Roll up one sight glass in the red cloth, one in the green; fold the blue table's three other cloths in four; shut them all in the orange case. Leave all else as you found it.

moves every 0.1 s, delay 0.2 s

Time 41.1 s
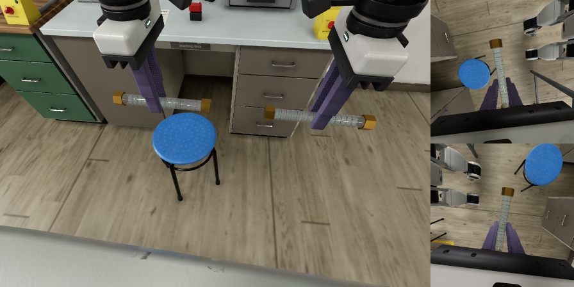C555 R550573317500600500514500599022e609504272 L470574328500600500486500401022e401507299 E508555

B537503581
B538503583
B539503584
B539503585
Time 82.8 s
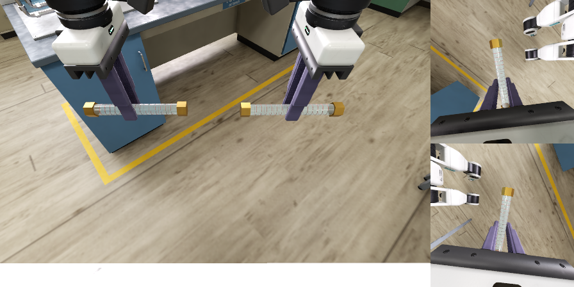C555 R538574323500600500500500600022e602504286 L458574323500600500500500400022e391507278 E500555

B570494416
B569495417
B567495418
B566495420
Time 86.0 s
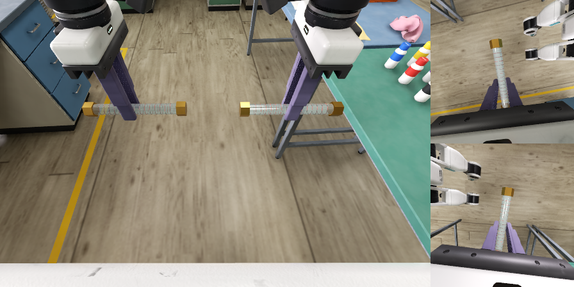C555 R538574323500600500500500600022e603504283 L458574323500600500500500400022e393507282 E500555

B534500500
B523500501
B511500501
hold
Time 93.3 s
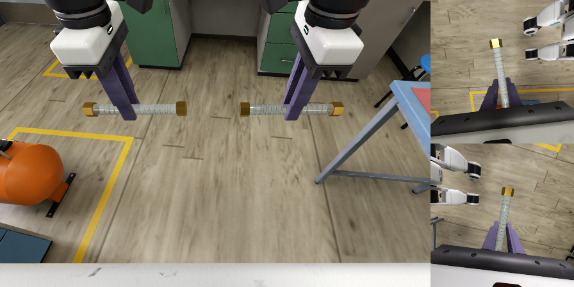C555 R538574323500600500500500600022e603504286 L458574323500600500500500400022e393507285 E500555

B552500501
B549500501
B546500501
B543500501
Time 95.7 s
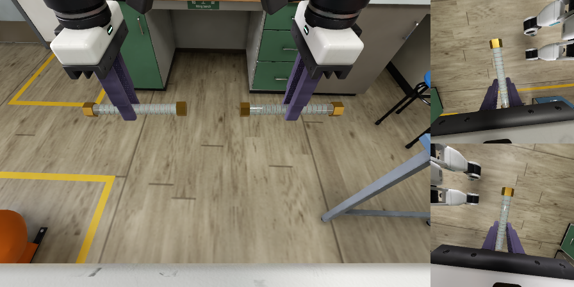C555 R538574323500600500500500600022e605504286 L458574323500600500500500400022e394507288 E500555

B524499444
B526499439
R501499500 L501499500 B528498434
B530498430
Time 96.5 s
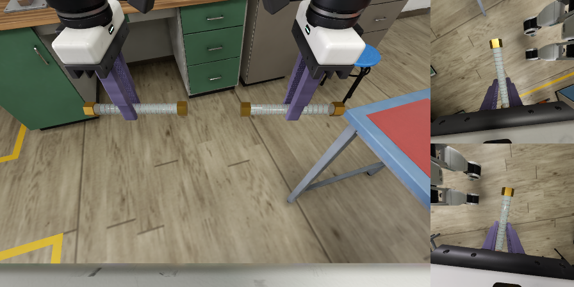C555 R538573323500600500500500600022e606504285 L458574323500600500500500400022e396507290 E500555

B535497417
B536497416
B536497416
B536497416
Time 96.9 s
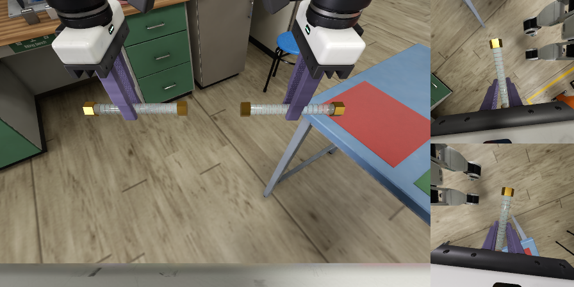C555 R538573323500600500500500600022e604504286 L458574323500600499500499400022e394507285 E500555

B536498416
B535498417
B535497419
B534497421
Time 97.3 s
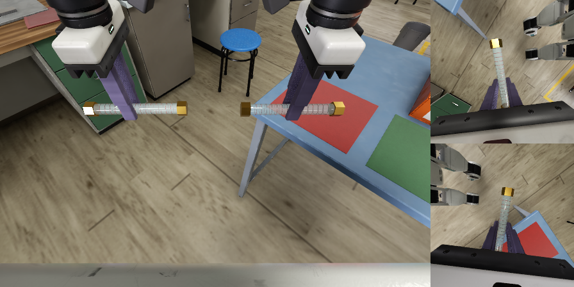C555 R538573323500600500500500600022e606504285 L458574323500600499500499400022e396507290 E500555

B533498424
B531498427
B530498430
B528498434
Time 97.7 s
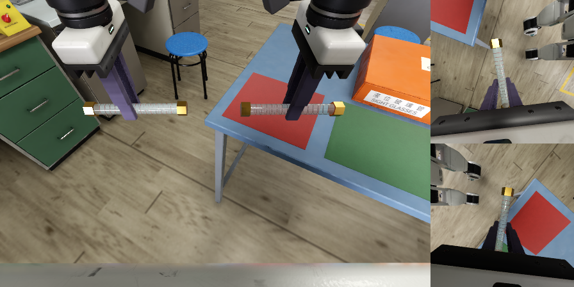C555 R538573323500600500500500600022e604504286 L458574323500600499500499400022e393507285 E500555

B526498438
B524499443
B522499448
B520499454
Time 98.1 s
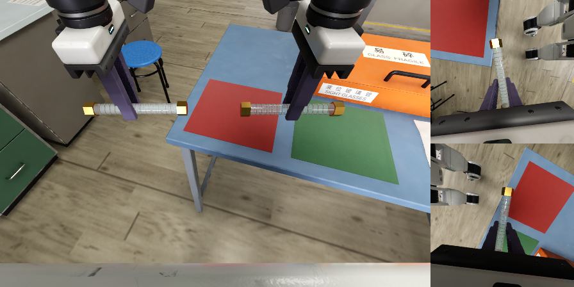C555 R538573323500600500500500600022e605504285 L458574323500600499500499400022e395507289 E500555

B518499460
B515500466
R499500500 L499500499 B512500472
B509500478
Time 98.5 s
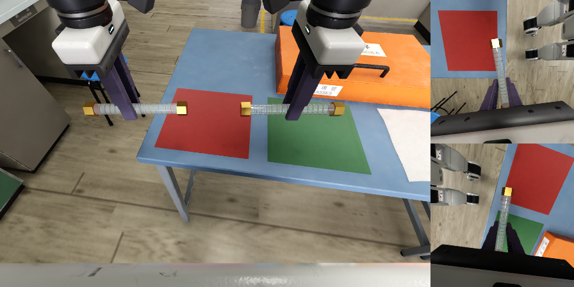C555 R538573323500600500500500600022e604504286 L458574323500600500500500400022e393507285 E500555

B507500484
R499499500 L499499499 B504500491
B504500497
B512500500
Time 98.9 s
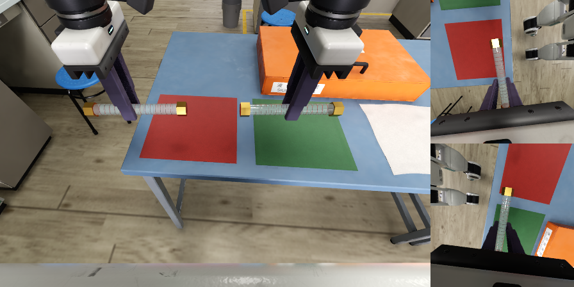C555 R538574323500600500500500600022e603504286 L458574323500600500500500400022e393507285 E500555

B523500501
B527500500
B520500500
hold
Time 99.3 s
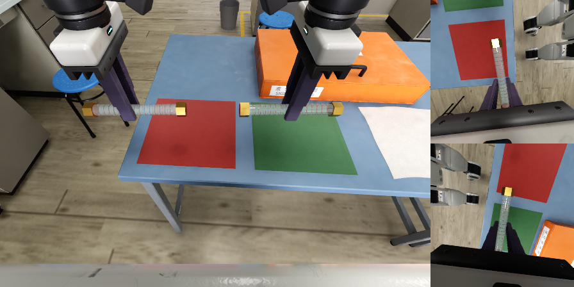C555 R538573323500600500500500600022e603504287 L458573323500600500500500400022e393508285 E500555

hold
hold
hold
L500500501
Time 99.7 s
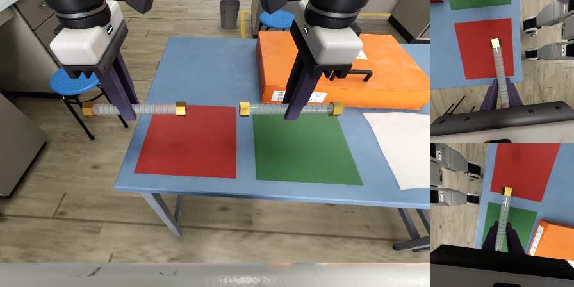C555 R538574323500600500500500600022e603504287 L458574323500600500500500400022e393507285 E500555

hold
hold
B504500498
B516500492
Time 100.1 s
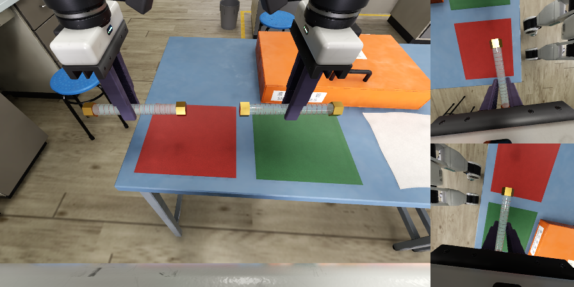C555 R538573323500600500500500600022e603504286 L458574323500600500500500400022e393507285 E500555

B530500485
B535499482
B529499486
B514500493
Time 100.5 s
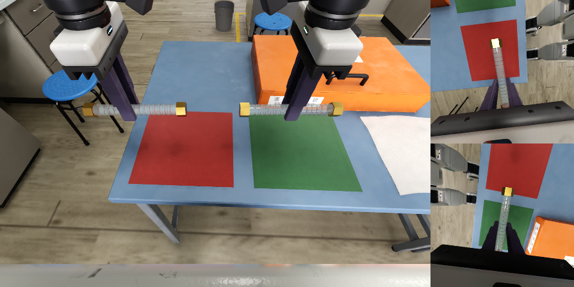C555 R538574323500600500500500600022e603504286 L458574323500600500500500400022e393507284 E500555

hold
hold
hold
hold
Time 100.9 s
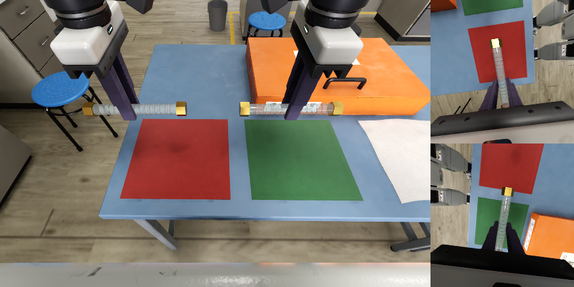C555 R538573323500600500500500600022e603504287 L458574323500600500500500400022e393507285 E500555

hold
hold
R500500500500498500500 L501500500500498500500
R501502500500496500500 L501502500500496500500
R502504500500492500500 L502504500500492500500
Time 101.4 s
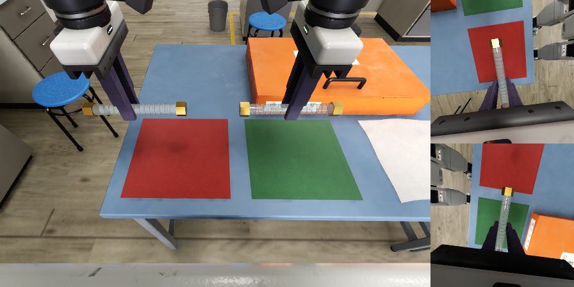C555 R538574323500600500500500600022e603504286 L458574323500600500500500400022e393507285 E500555

R503505500500488500500 L503505500500488500500
R503507500500485500500 L505507500500485500500
R504508499500483500500 L505508500500483500500
R504508499500482500500 L505509500500483500500
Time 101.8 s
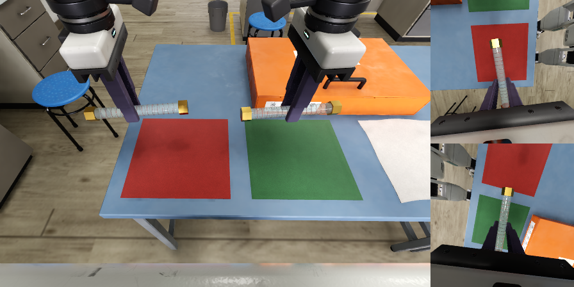C555 R539576323500600500485500599022e604506287 L459576323500600500515500401022e394508286 E500555

R504508500500483500500 L505508500500483500500
R504509500500483500500 L505508500500482500500
R504508500500482500500 L505508500500482500500
R504508499500482500500 L505508500501483500500
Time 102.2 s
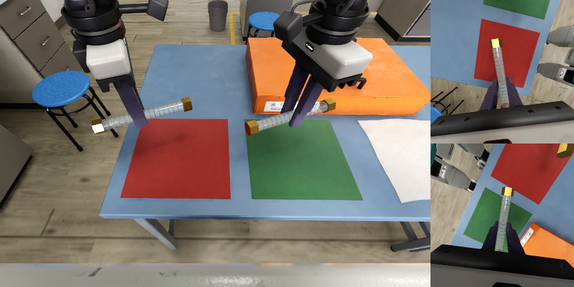C555 R541580323500600500460500592022e606509287 L461580323500600500540500408022e396508287 E500555

R504509499500483500500e503503498 L505508500501483500500e504498502
R504508500500483500500 L505509500500483499500e506498503
R504508500500483500500 L506508500500482499500
R504508500500482500500 L505508500500482500500
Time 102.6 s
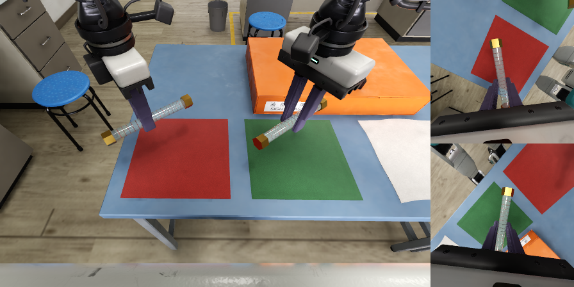C555 R542583323500600500439500580022e607511286 L463583323500600500560500420022e397508288 E500555

R504508500500482500500 L505508500500483500500
R504508500500483500500 L505508500500483500500
R504508499500483500500 L505508500500482500500
R504509499500482500500 L505509500500482500500
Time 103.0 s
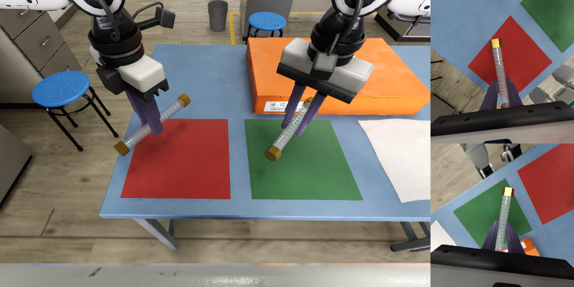C555 R544587323500600500420500560022e609514286 L465587323500600500579500439022e399508290 E500555

R504508500500482500500 L505509500500483500500
R504508500500483500500 L505508500500483500500
R504508500500483500500 L505508501500482500500
R505509500500483500500 L505508501500483500500
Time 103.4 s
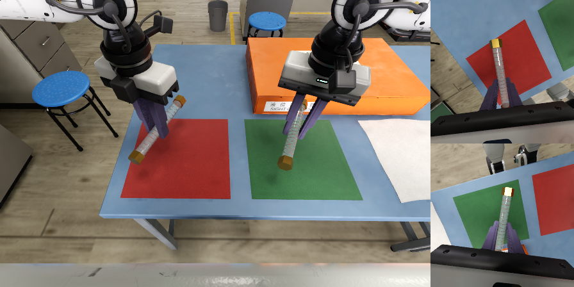C555 R546591323500600500406500534022e611517285 L468591323500600500594500466022e402509292 E500555

R504510499500483500500 L505509500501484500500
R503513499500486500500 L504513500501486500500e505500503
R502516500500490500500 L503517499500489500500
R501520500500494500500e500505501 L502520500500494500500
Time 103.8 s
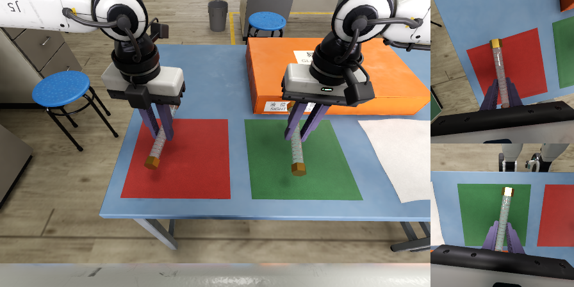C555 R547595323500600500401500512022e612519285 L470595324500600500599500488022e403510293 E500555

R501523500500497500500 L501523500500497500500
R500523500 L500523500
R500520500 L500520500
R500514500 L500515500
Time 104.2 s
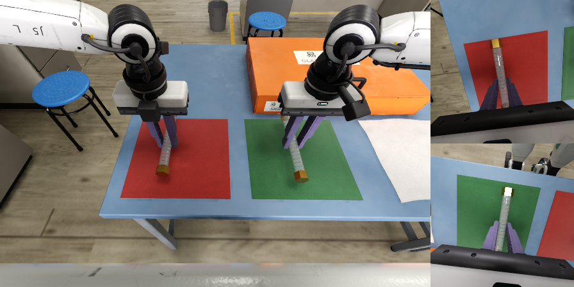C555 R548603323500600500400500501022e612522285 L471604323500600500600500499022e405513295 E500555

R500509500 L500509500
hold
hold
hold
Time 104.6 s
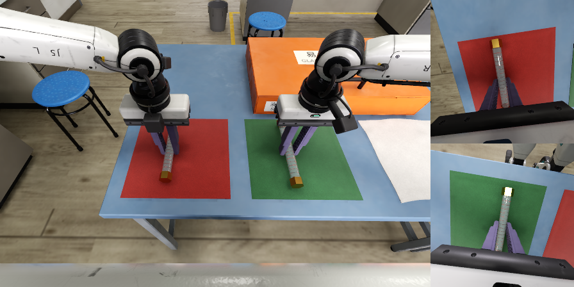C555 R548610323500600500400500501022e611525286 L471611323500600500600500500022e406516296 E500555

R500500500 L500501500
R500502500 L500503500
R500504500 L500504500
R500505500 L500504500
R500504500 L500504499
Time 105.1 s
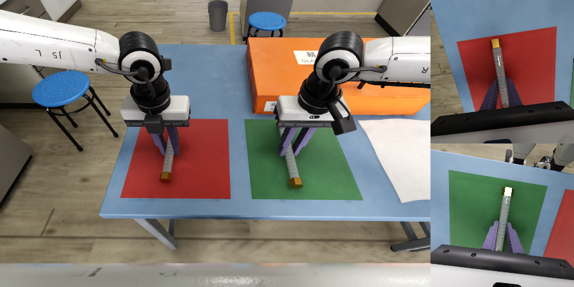C555 R548611323500600500400500501022e611526286 L471612323500600500600500499022e406517296 E500555

R500504500 L500504500
R500499500 L500499500
hold
L500500500
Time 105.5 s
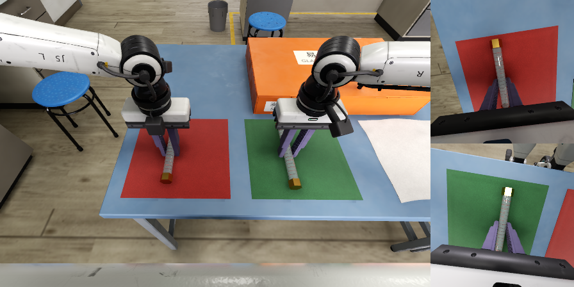C555 R548613323500600500400500501022e611527287 L471613324500600500600500499022e406518297 E500555

hold
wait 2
R500500499500500500516 L500500499500500500516
hold
hold
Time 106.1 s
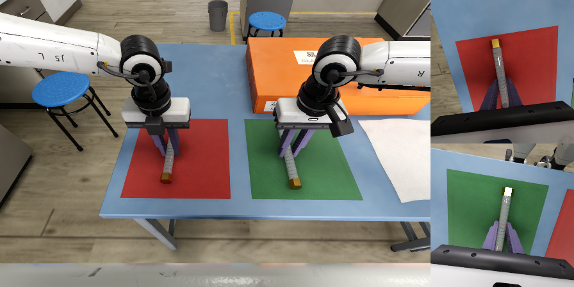C555 R548612323500600500400500501022e611526286 L471613323500600500600500499022e406517297 E500555

hold
hold
hold
hold
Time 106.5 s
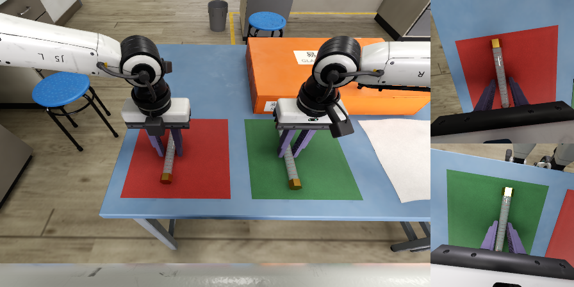C555 R548613323500600500400500501037e611527286 L471613323500600500600500499038e406517297 E500555

hold
R500497500 L500497501
R500492500500499500500 L500492501
R499485500 L500486501
R497480499 L500482502
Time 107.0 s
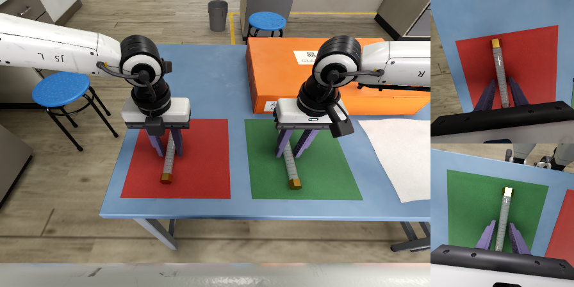C555 R548612323500600500400500501038e611526286 L471612324500600500600500499038e406517296 E500555

R491478497 L500480505
R484479495500501500500 L500481507
R473485493500502500500 L500487511500501500500
R464492492500502500500 L500492513500503500500
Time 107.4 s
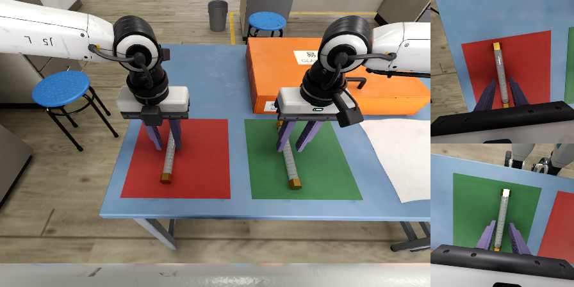C555 R546604322500600500400500500038e611523286 L471605325500600500600500499038e405514295 E500555

R457497490500502500500 L500496515500503500500
R454498489500503500500e463493521 L500499516500503500500
R453499488500503500500 L500500517500503500500
R453499488500503500500 L500499517500503500500
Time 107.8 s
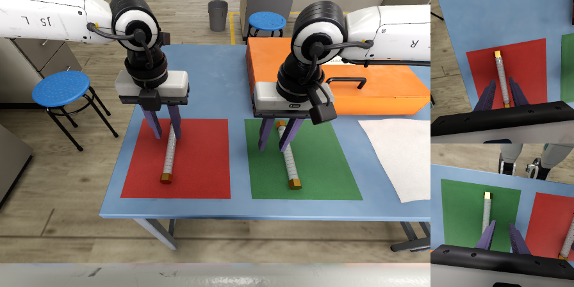C555 R532600319500600500400500503038e601521293 L471601330500600500600500496038e407513296 E500555

R452499488500503501500 L501499517
R452499489500503501500 L501499517500502500500
R453500489500503501500 L500499517500503500500
R453500489 L500499517501503500500
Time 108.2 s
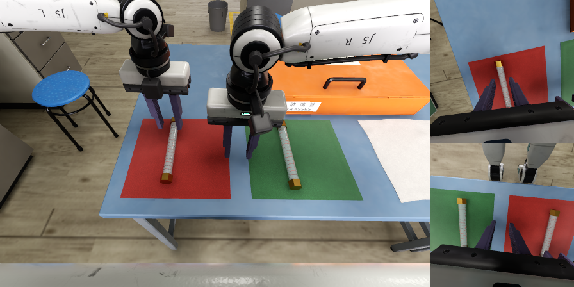C555 R511599313501600500400501508038e584519301 L471600337500600500600500492038e410515298 E500555

R453499490500502501500 L500500516501503500500
R452500491500503501500e454498501 L500500515500503500500
R453503493e453502499 L499502514
R454505496e455507497 L497503512501501500500
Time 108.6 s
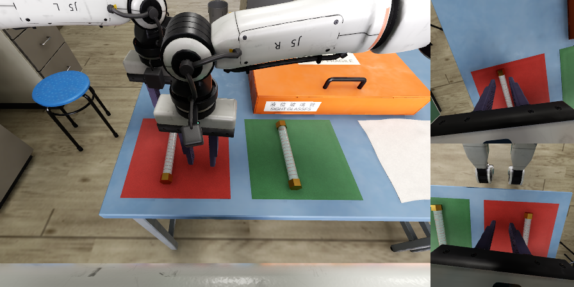C555 R490599309500600500401500511038e564520305 L471600345500600500599500488038e413516299 E500555

R458506499e460508495 L496504509
R465507501 L496505506
R476505502 L498503505500500500500
R485503501501501500500 L499502503
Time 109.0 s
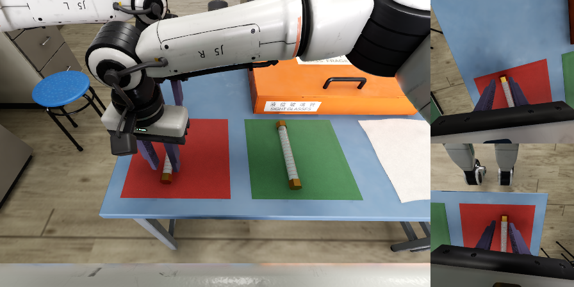C555 R470601307500600500401501513038e544521303 L470601350500600500599500486038e415518301 E500555

R493502501 L500501501
hold
R500500500
hold
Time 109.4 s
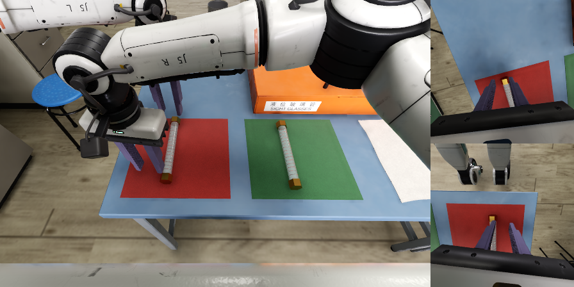C555 R463602307501600500401501514038e536523301 L469602351500600500599500486038e416519301 E500555

B500500501
B500500511
B500500528
L498500500 B500500542
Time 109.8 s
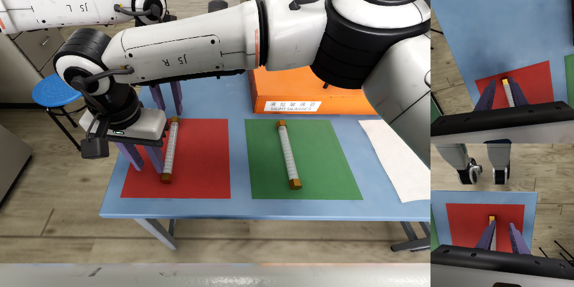C555 R463602307500600500401500514038e536523301 L469602351500600500599500486038e416519301 E500555

R499500500500499500500 B500500545
R499500500 B500500536
R500500500 B500500519
R501500500 L502500500
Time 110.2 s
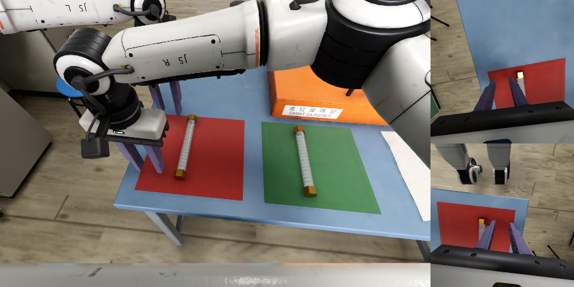C555 R463602307500600500401500513038e536523302 L469602351500600500599500486038e415519300 E500555

hold
hold
R500500500
hold
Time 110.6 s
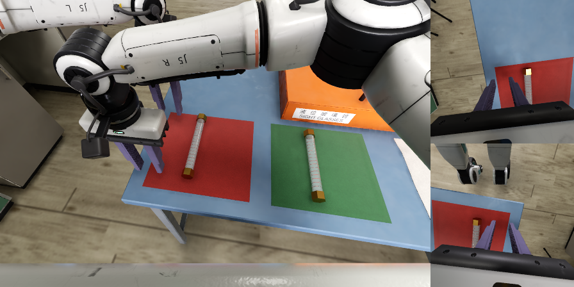C555 R463602307500600500401500513038e536523301 L469602351500600500599500486038e416519301 E500555

hold
R500502500 L500502500
R500504500 L500504500
R500507500 L500507500
R500510500 L501510500
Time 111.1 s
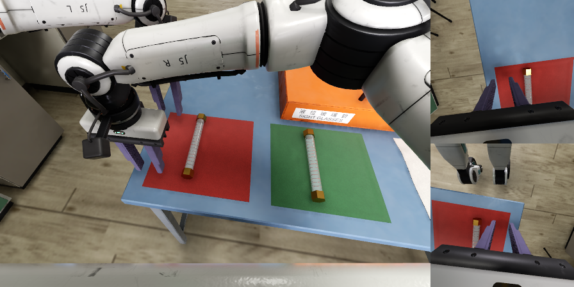C555 R463603307500600500401500513038e537523301 L469603351500600500599500486038e416519301 E500555

R500514500 L501514500
R500516500500501500500 L501516500
R501515501 L500515500
R501512501 L500512500
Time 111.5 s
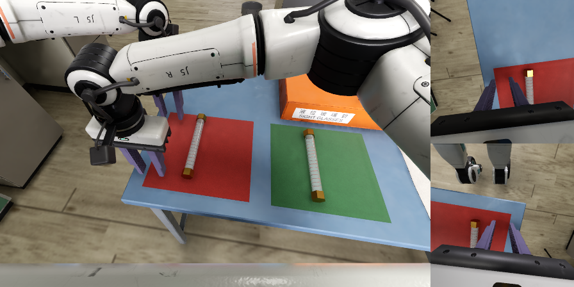C555 R463608307500600500401500514038e536526302 L469608351500600500599500486038e416521301 E500555

R500508500 L500508500
R500505500 L500505500500501500500
hold
hold
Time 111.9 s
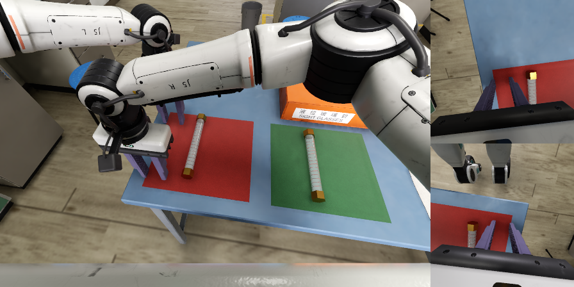C555 R463612307500600500401500514038e536528302 L470612351500600500599500486038e417524302 E500555

R500500500 L501500500
hold
L500500500
hold
R500501500 L500501500
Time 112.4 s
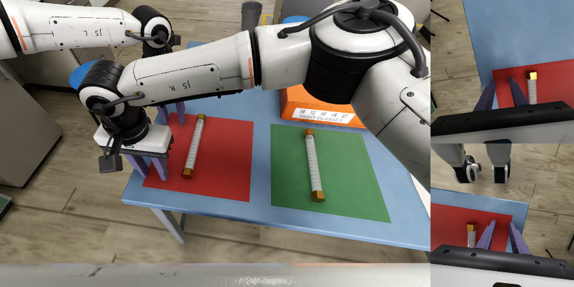C555 R463613307500600500401500514038e536529302 L470613351500600500599500485038e417524302 E500555

R500502500 L500503500
R500503500 L500504500
R500503500 L500505500
L500506500
R500504500
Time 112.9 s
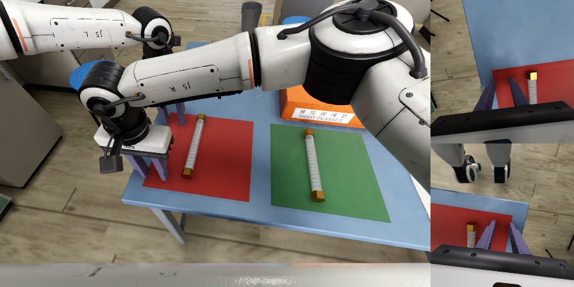C555 R463613308500600501401500514038e536529302 L470613352500600500599500485039e417525302 E500555

R500504500499500500490 L500505500500500500490
R500503500499500500490 L500505500500500500490
R500503500500500500490 L500505500500500500490
hold
R501504500500500500503 L499505500499500500503
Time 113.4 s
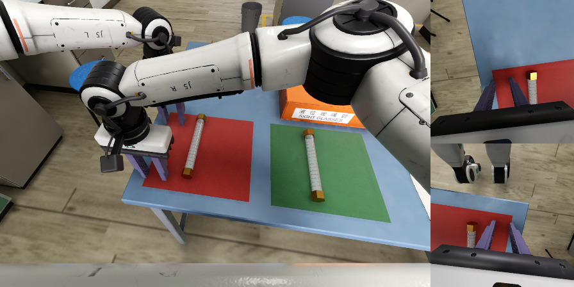C555 R463613308500600500401500514038e536529302 L470613352500600501599500485038e417525302 E500555

hold
R500503500499500499490 L499504500500500500495
R500503500499500499490
R500503500500500500490 L499505500500500500490
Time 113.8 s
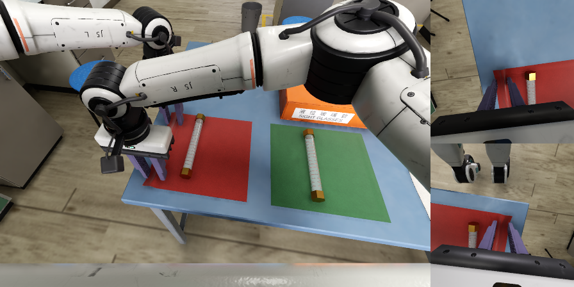C555 R463613308499600501401499514031e536529302 L470613352500600500599500485029e417525302 E500555

R501504500500500500496 L499505500500500500490
R501504500500500500504
L500505500499500500503
R500503500499500499490 L500505500499500500496
